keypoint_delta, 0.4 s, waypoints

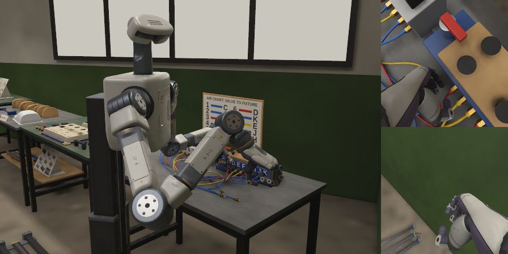R 216 411 979, 0 100 0, 98 0 -20, 16, tips 17 25 106, 17 69 108, 6 44 74, -10 41 66, -22 40 60. L 217 667 1901, 53 75 -39, 42 -63 -65, 16, tips 17 -25 106, 17 -68 108, 6 -44 74, -10 -40 65, -21 -39 59. Base. Camera 728, 0 22 97, 100 0 0

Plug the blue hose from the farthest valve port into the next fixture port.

R501500500495500500504501498t500499500i499500500m500500500r500500499l500500500 L502471470452516475475511498t500500500i500500500m500500499r500500501l500500500 B500500500
